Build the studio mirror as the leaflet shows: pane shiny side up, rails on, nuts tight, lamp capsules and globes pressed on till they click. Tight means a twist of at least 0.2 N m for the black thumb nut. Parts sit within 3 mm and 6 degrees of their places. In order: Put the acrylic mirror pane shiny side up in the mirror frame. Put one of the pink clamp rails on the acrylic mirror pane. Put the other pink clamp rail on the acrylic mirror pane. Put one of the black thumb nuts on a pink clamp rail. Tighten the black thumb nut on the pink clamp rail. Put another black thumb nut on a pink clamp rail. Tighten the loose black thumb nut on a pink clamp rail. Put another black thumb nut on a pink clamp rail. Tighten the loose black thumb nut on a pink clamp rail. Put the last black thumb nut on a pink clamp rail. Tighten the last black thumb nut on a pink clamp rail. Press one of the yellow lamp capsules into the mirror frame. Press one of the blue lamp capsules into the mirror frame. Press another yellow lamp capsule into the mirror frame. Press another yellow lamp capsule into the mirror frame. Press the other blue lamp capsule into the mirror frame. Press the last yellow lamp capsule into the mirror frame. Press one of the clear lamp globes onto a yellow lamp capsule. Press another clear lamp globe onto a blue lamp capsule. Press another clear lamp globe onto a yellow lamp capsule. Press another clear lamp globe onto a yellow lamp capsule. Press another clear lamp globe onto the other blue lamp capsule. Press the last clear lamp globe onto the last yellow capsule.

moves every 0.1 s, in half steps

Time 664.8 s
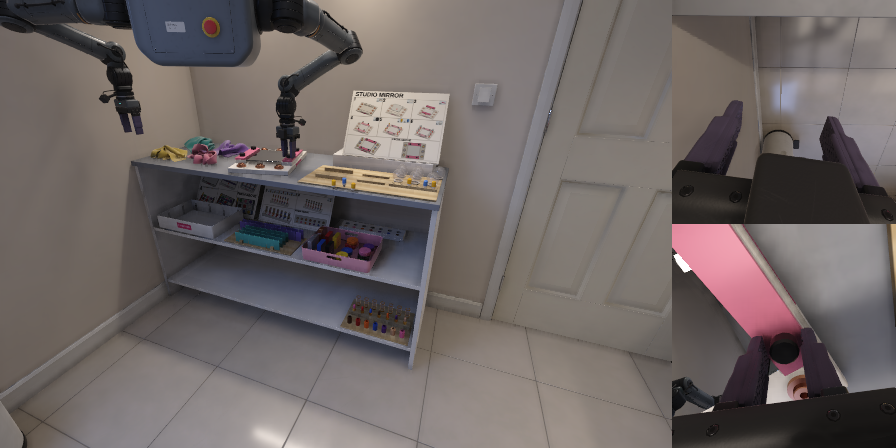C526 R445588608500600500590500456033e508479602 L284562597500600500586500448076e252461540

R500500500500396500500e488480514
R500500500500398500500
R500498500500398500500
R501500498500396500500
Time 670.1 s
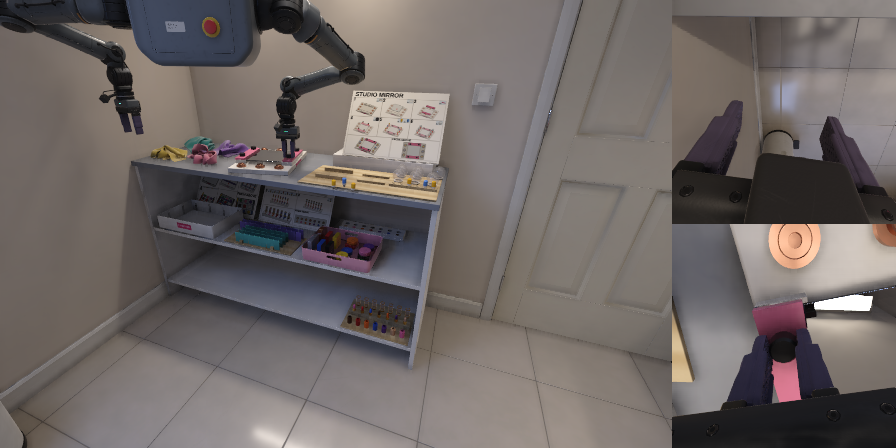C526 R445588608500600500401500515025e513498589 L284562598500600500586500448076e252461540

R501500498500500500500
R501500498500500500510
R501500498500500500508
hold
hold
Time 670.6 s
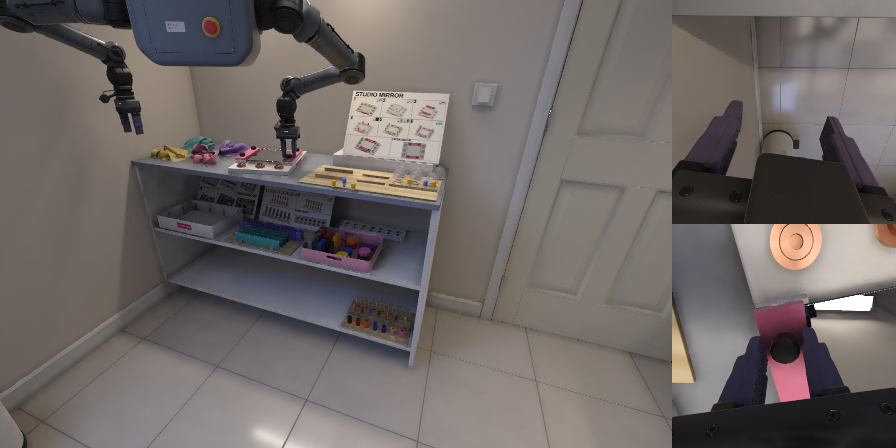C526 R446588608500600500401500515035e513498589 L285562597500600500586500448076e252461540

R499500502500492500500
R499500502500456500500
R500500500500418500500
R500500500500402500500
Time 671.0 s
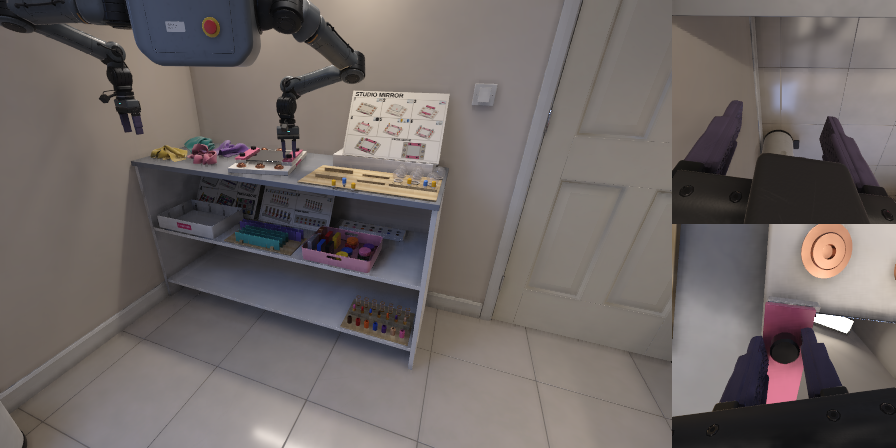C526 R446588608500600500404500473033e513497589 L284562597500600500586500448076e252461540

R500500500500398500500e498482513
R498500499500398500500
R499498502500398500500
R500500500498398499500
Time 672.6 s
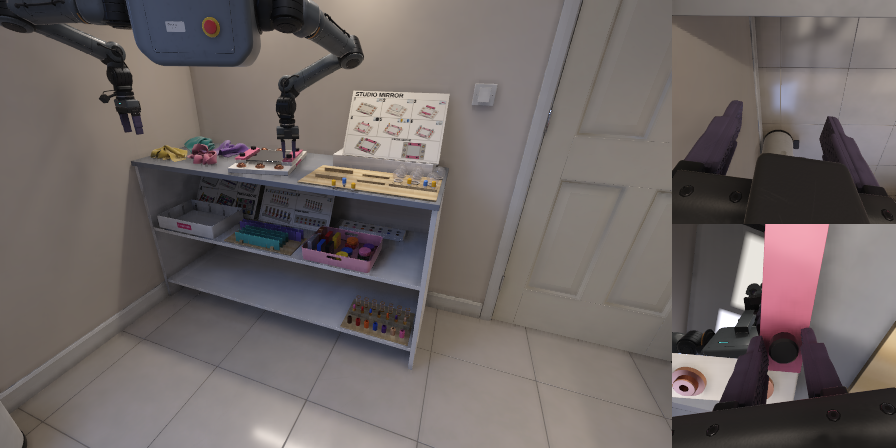C526 R445588608500600500597500525033e510484599 L284562597500600500586500448076e252461540

R502500501500398500500
R500500500500398500500e490478515
R500500500500398500500
R499500502500398500500
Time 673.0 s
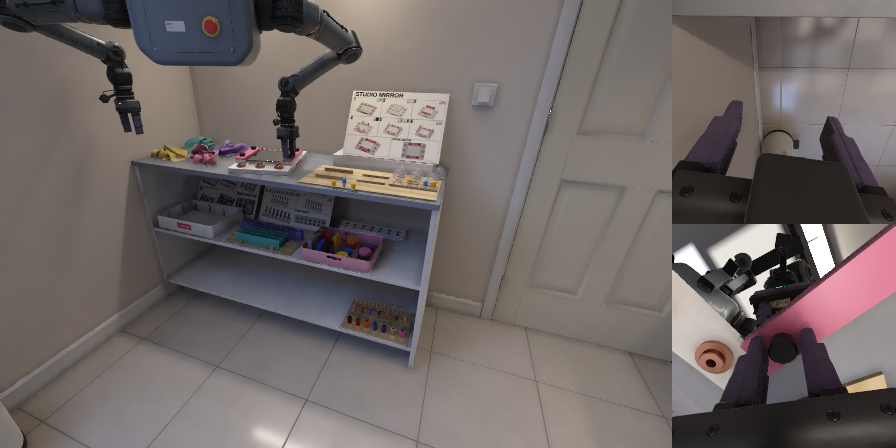C526 R445588608500600501559500581033e508480601 L284562597500600500586500448076e252461540

R500500500498398499500
R500498500498398499500
R500500500499398502500
R500500500499398502500e488478514
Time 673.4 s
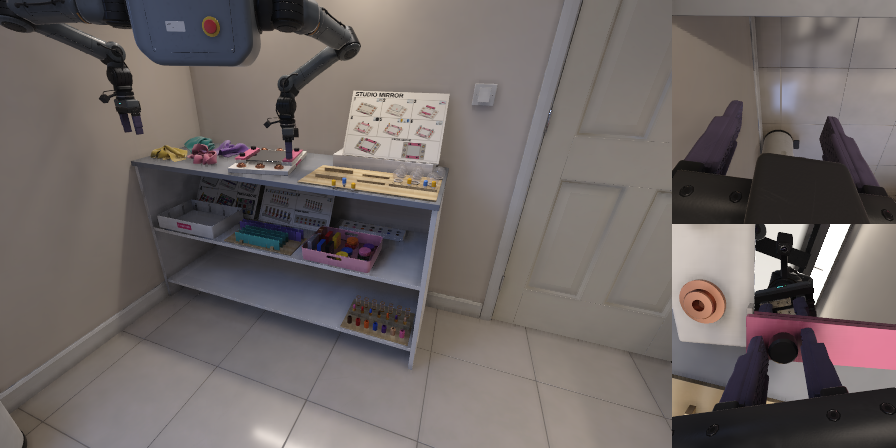C526 R446588608500600500476500597033e506476604 L284562597500600500586500448076e252461540

R500500500500404500500
R500498500500440500500
hold
R501500498500498500500
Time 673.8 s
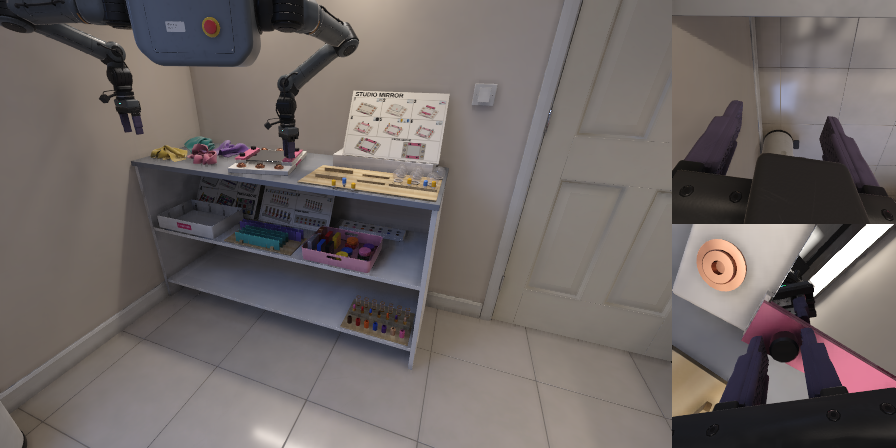C526 R446588608500600500443500582033e504473606 L285562597500600500586500448076e252461540

R500502500500500500467
hold
R500500500
hold
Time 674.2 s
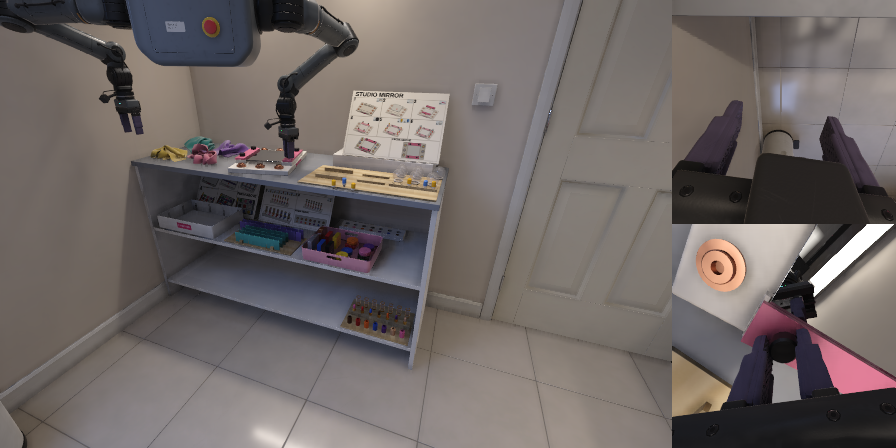C526 R446588608500600500443500582025e504473606 L284562597500600500586500448076e252461540

hold
hold
R500500500500508500500
R500500500500544500500
R500500500500582500500
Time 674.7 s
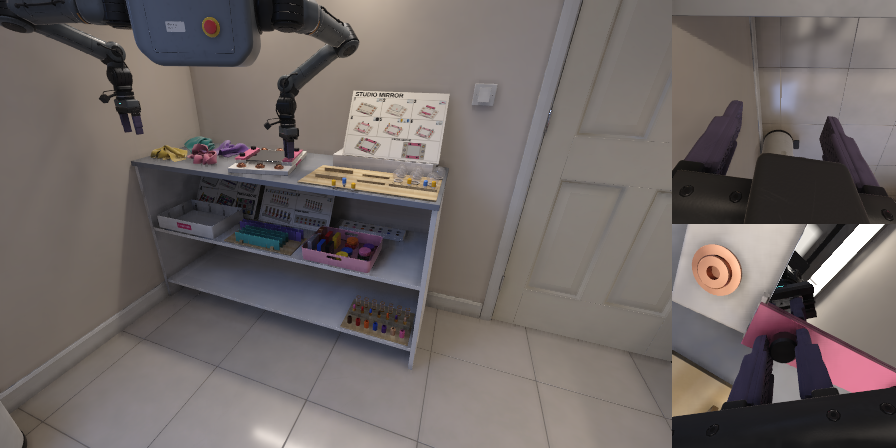C526 R446588608500600500455500589025e505474605 L284562597500600500586500448076e252461540

R500500500500598500500
R500500500500602500500e508518489
R500500500500604500500
R499500502500602500500
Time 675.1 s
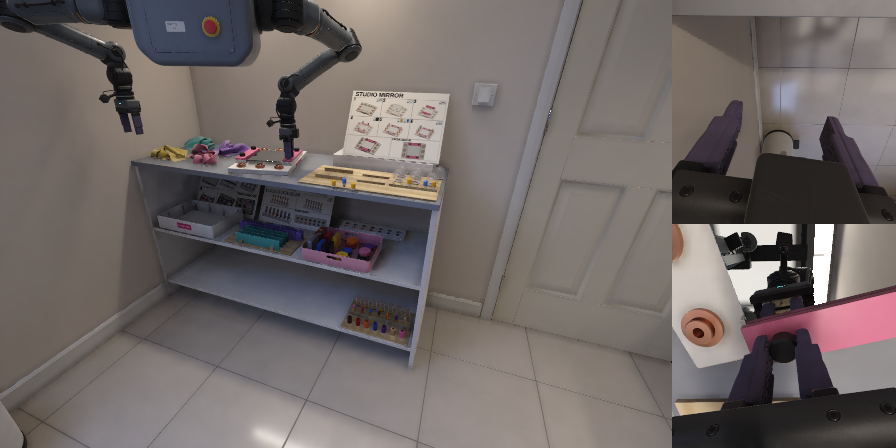C526 R446588608500600500530500596025e507478602 L284562597500600500586500448076e252461540

R499500502500602500500
R499500502500604500500e507514490
R499500502500602500500
R499500502500602500500
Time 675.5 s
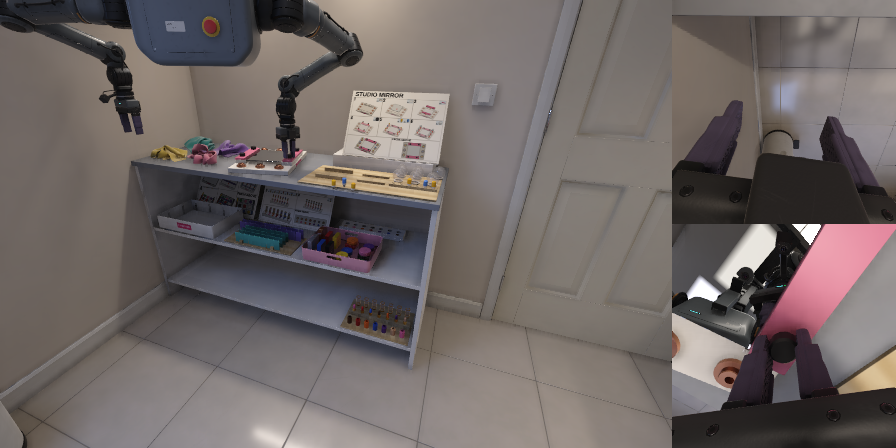C526 R445589608500600500588500547025e509482600 L284562597500600500586500448076e252461540

R500500503500602500500
R500500503500604500500
R500500503500602500500e503512492
R500500503501602498500
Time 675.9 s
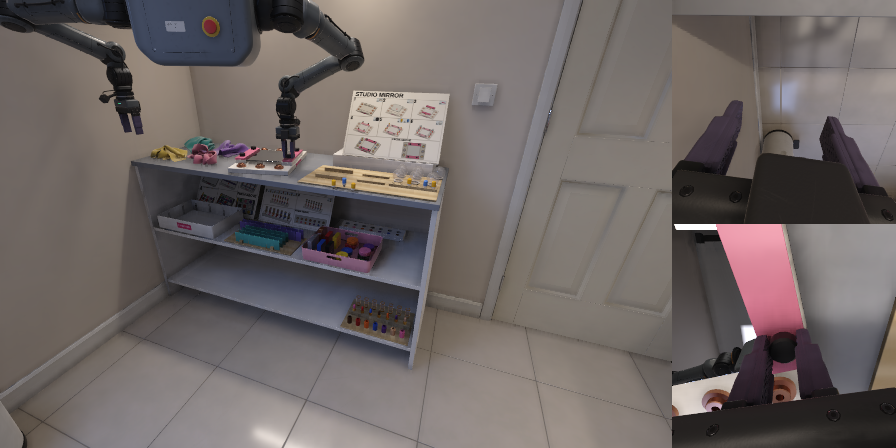C526 R445589608500600499596500471025e510486597 L284562597500600500586500448076e252461540

R500500503501602498500
R500500503501604498500
R502500501501602498500
R503500502500602500500
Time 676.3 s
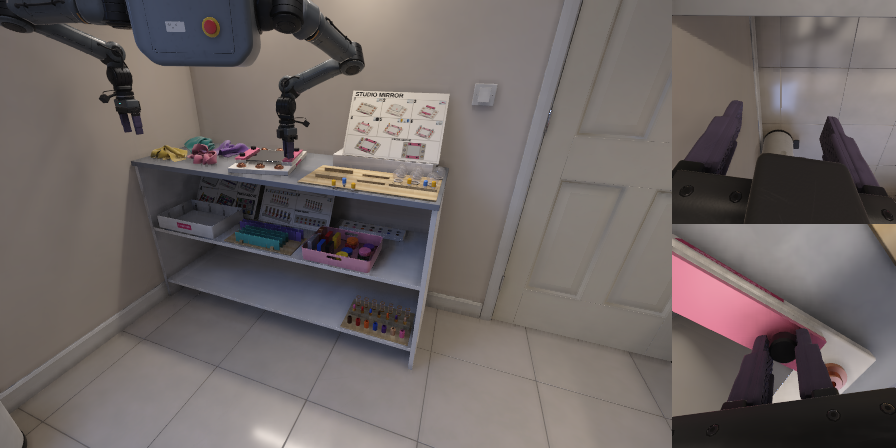C526 R445589608500600500556500417025e511490595 L284562597500600500586500448076e252461540

R502500501500602500500e504510491
R502500501501602498500
R502500501501604498500
R503500500501602498500
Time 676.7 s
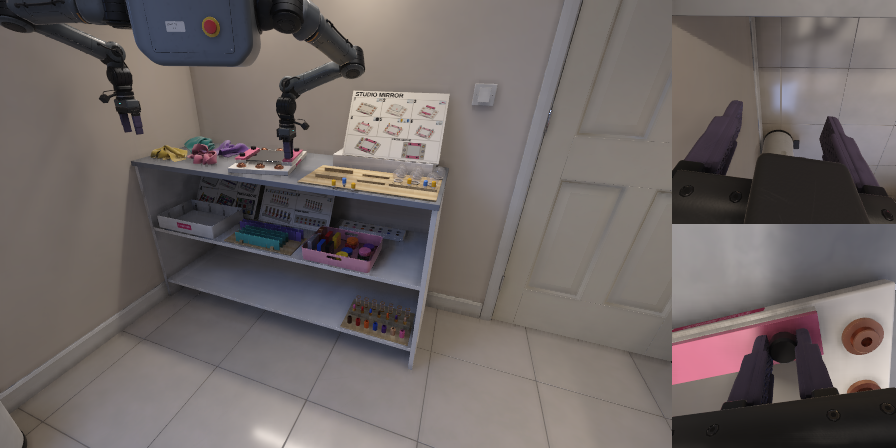C526 R445589608500600500472500404024e512493592 L284562597500600500586500448076e252461540

R503500500501602498500e500510493
R503500500500602500500
R503500500500604500500
R501500498500602497500
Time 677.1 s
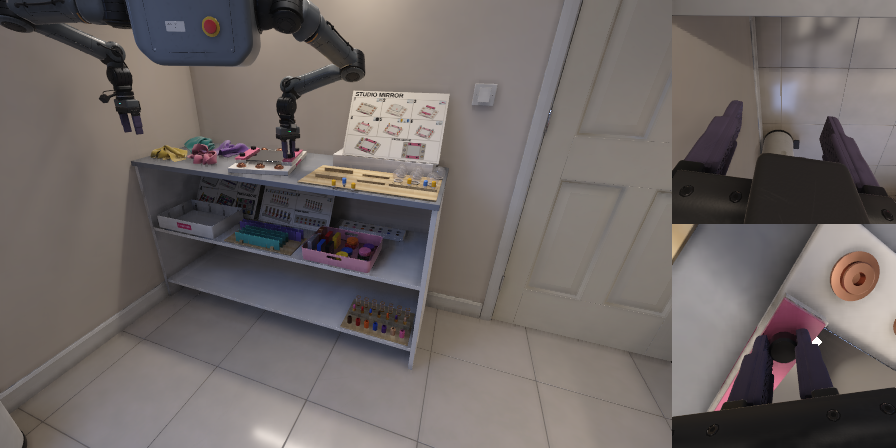C526 R445589608499600500412500452024e513496590 L284562597500600500586500448076e252461540

R501500498498602499500
R501500498500596500500e501506496
R501500498500560500500
hold
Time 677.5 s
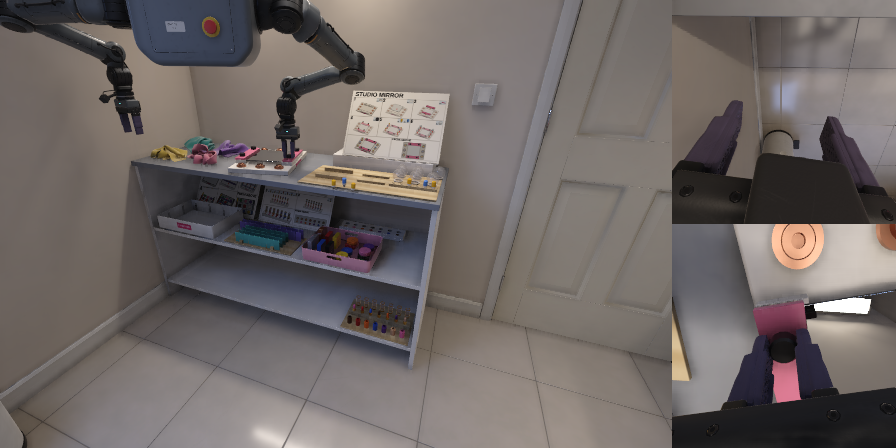C526 R445589608500600500401500514024e513498589 L284562597500600500586500448076e252461540

hold
R501500498500500500500
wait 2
R501500498500500500510
R501500498500500500508
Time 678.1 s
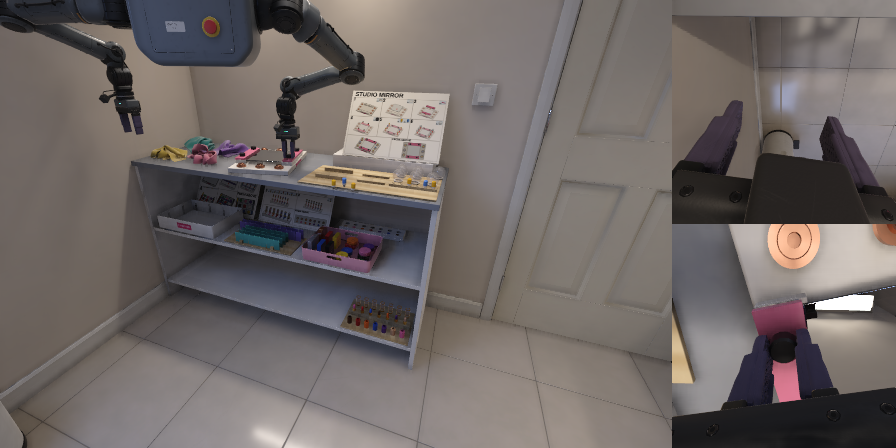C526 R445589608500600500401500516024e512498589 L284562598500600500586500448076e252461540

hold
hold
R497500500500492500500
R497500500500456500500
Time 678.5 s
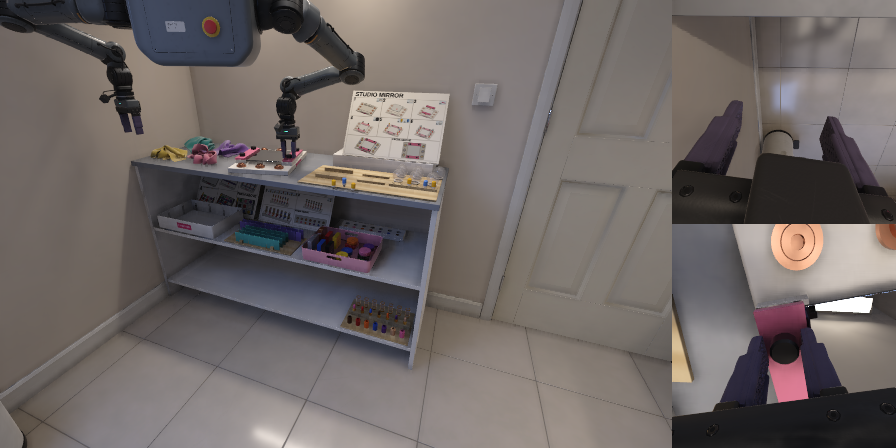C526 R446589608500600500401500514032e512498589 L285562597500600500586500448076e252461540

R500498500500418500500
R502498501500400500500
R500500500500398500500
R500500500500398500500
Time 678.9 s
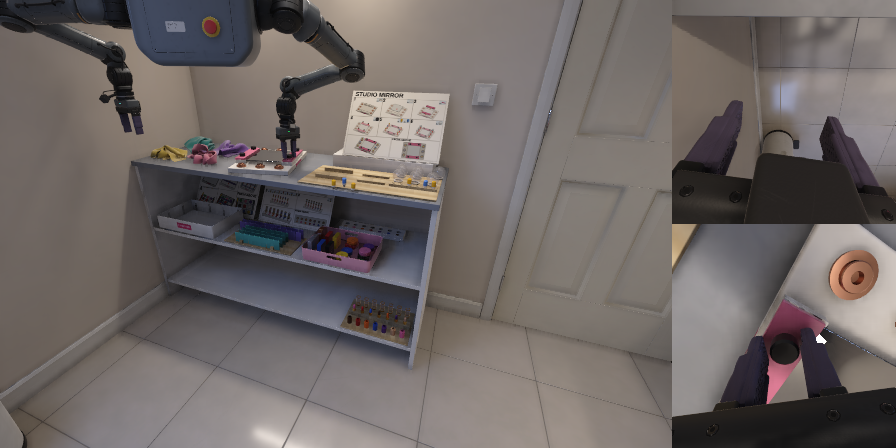C526 R445589608500600500421500439032e512496590 L284562597500600500586500448076e252461540

R499500502500398500500e498482513
R500500500500396500500
R500500500500396500500
R501500498498398499500
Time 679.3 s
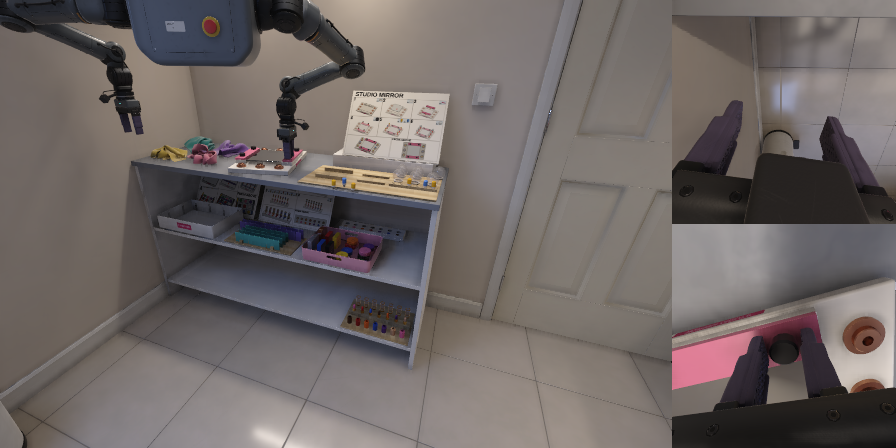C526 R446589608500600500478500403032e512492592 L284562597500600500586500448076e252461540

R500500500500398500500
R499500502500398500500e498482513
R500500500500398500500
R500498500500398500500
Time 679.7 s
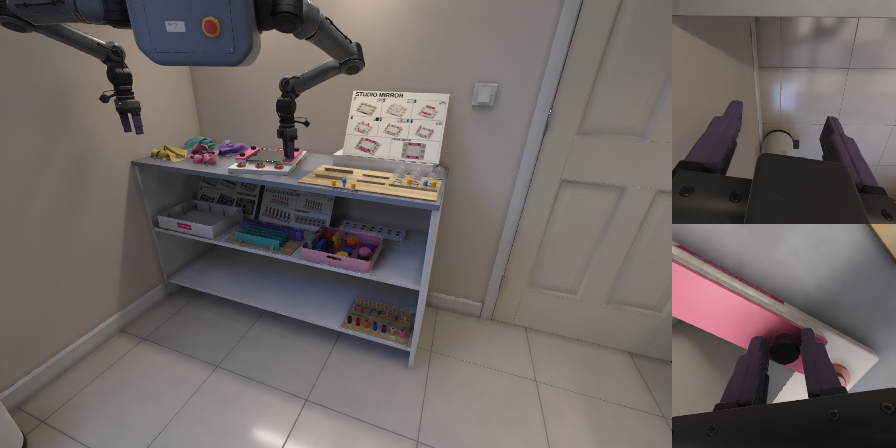C526 R445589608500600500553500415032e511489595 L284562597500600500586500448076e252461540

R501500498500398500500
R500500500500398500500e496482512
R499500502500398500500
R499498502500398500500
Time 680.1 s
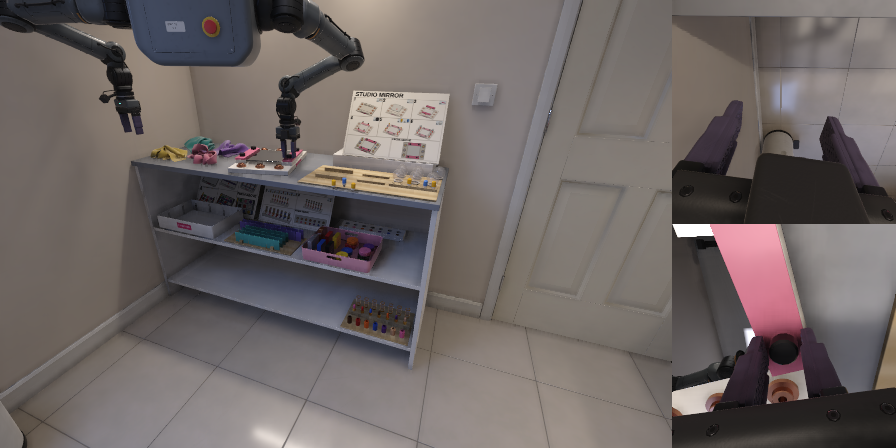C526 R445589608500600500599500486032e510486597 L284562597500600500586500448076e252461540

R500500500498398499500
R501500498498398499500e494478515
R500500500499398502500
R500500500499398502500
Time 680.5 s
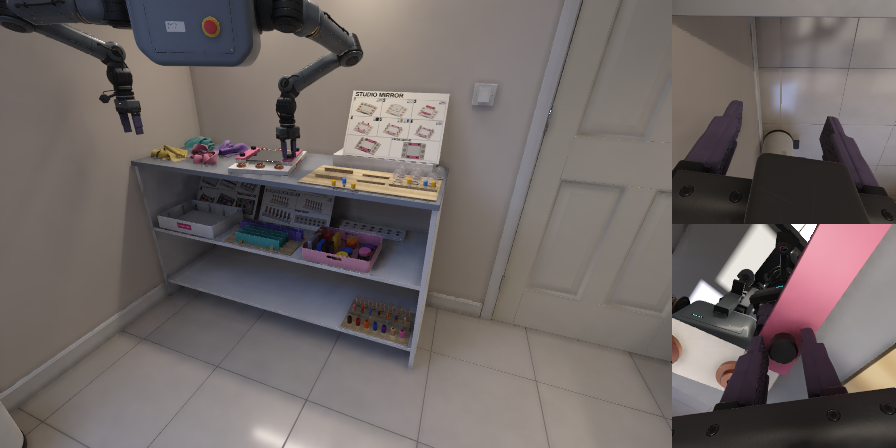C526 R445589608500600500585500552032e509482600 L284562597500600500586500448076e252461540

R500500500500398500500
R499500502500398500500
R502500501500398500500e490478515
R500500500500398500500
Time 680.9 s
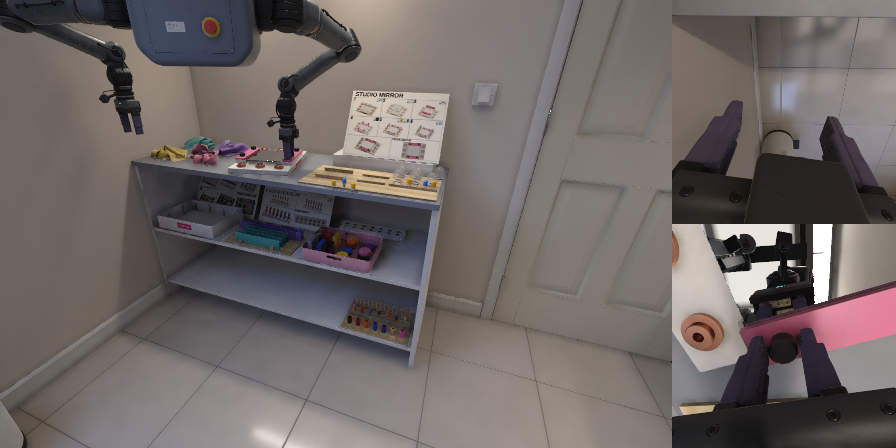C526 R446589608500600500514500599032e507478603 L284562597500600500586500448076e252461540

R500498500500396500500
R500500500499398502500
R500500500500404500500
R500500500500440500500
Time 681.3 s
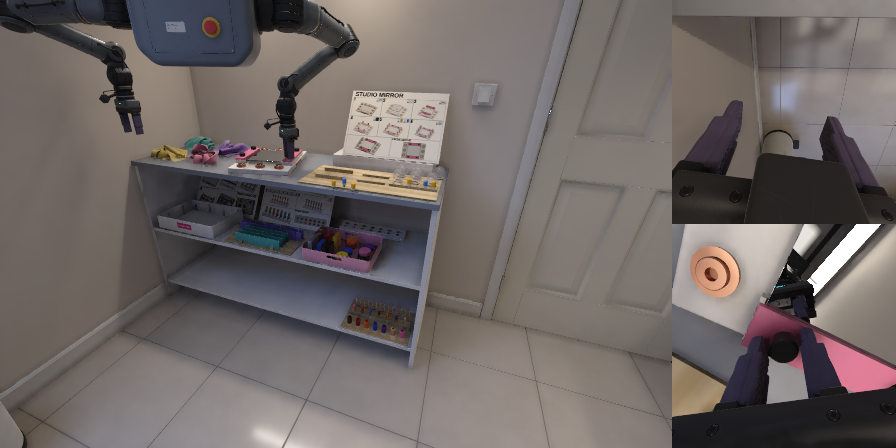C526 R445589608500600500445500584032e505474605 L284562597500600500586500448076e252461540

hold
hold
R501500498500500500467
hold
hold
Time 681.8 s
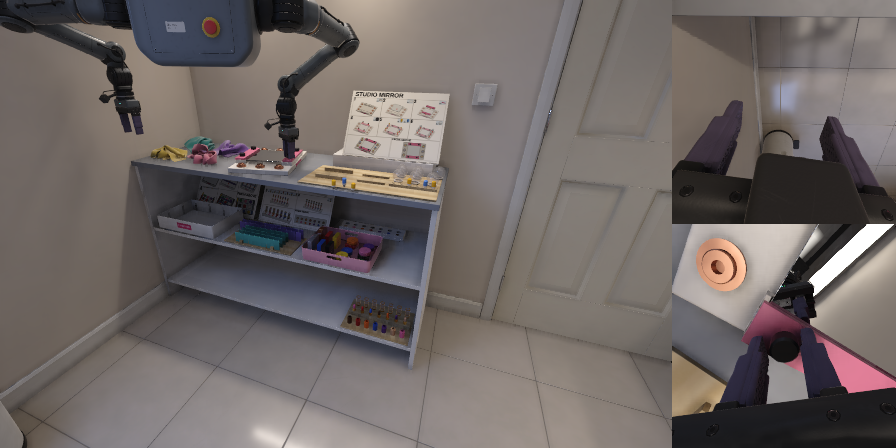C526 R446589608500600500442500582032e505474605 L284562597500600500586500448076e252461540

hold
hold
hold
R500500500500508500500
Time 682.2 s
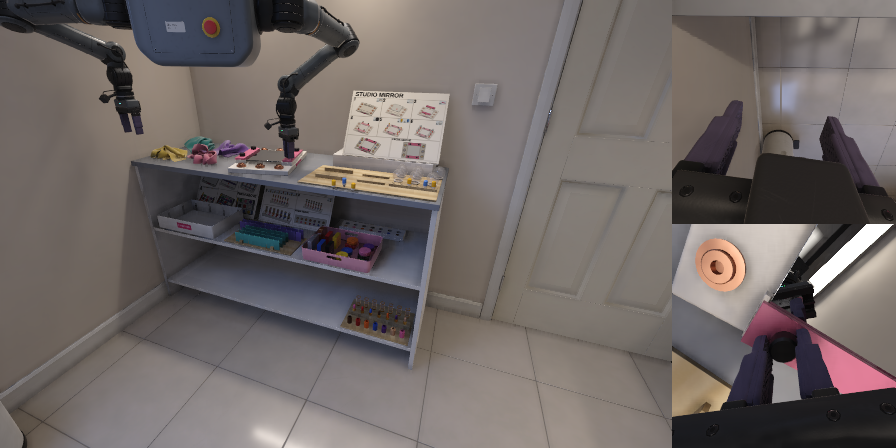C526 R446589608500600500443500582025e505474605 L284562597500600500586500448076e252461540

R500500500500544500500e500506497
R500500500500582500500
R500500500500598500500
R500500500500602500500
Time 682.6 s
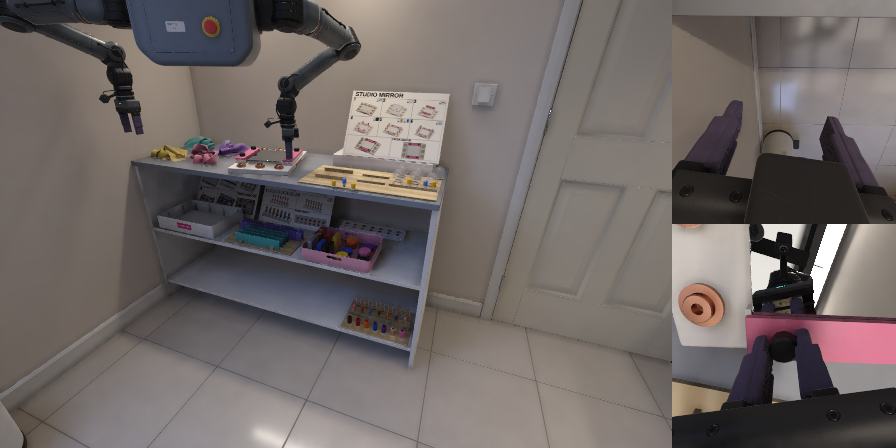C526 R446589608500600500500500600025e506476604 L284562597500600500586500448076e252461540

R499500502500602500500
R499500502500604500500e507516490
R499500502500602500500
R499500502500602500500
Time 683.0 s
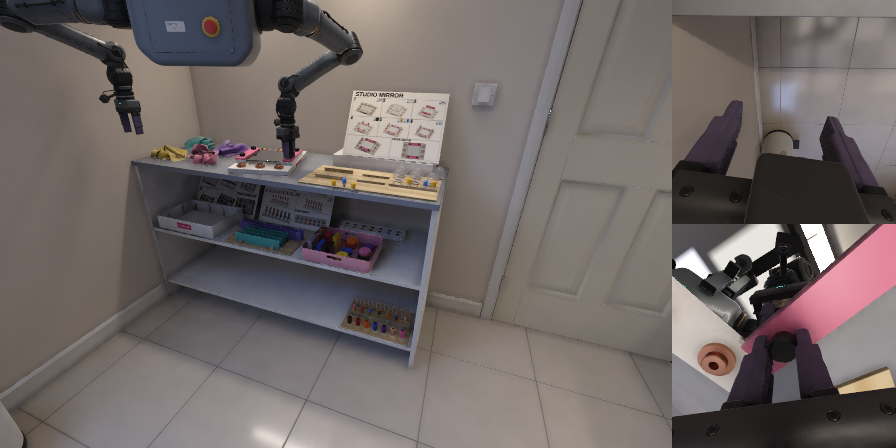C526 R446589608500600500571500571025e508480601 L284562597500600500586500448076e252461540

R499500502500604500500
R499500502500604500500
R500500503500602500500e504514491
R500500503500602500500
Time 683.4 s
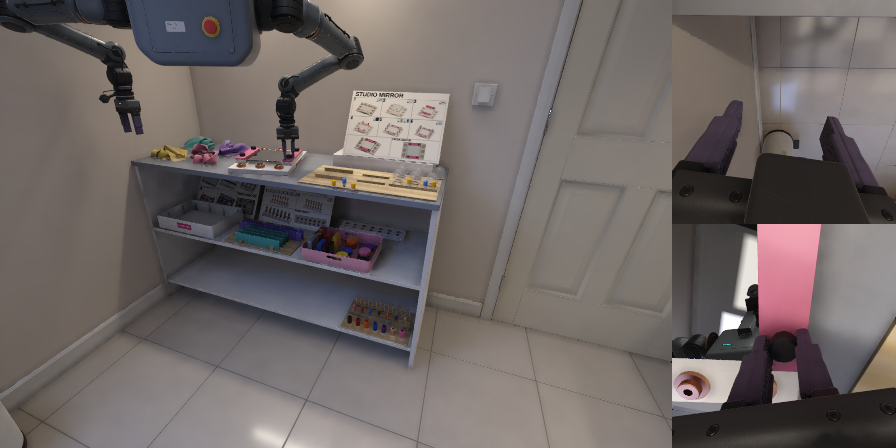C526 R445589608500600500599500510025e510485598 L284562597500600500586500448076e252461540

R500500503502602501500
R500500503502604501500
R500500503500604500500e504512491
R502500504500602500500
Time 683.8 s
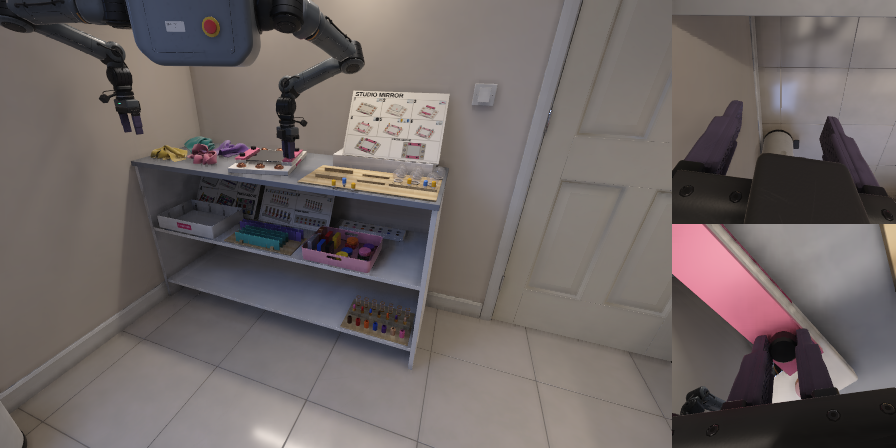C526 R445589608500600500577500436025e511488596 L284562597500600500586500448076e252461540

R503500502500602500500
R503500502501602498500
R503500502501602498500
R503500502501602498500e503510492
